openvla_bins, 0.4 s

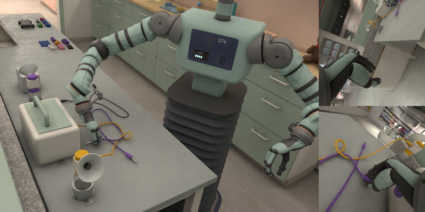R -243 128 1103, 2 83 56, 44 50 -75, 8, tips 13 29 104, 21 48 105, 4 50 105. L 339 194 849, -17 97 19, 91 9 40, 26, tips 13 -20 104, 18 -58 105, 3 -59 105. Base. Camera 708, 11 -86 -51

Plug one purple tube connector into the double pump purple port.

128 113 123 137 113 138 0 127 119 133 128 134 131 128 131 129 128 128 128 128 128 128 82 128 128 128 128 128 128 128 128 128 128 128 128
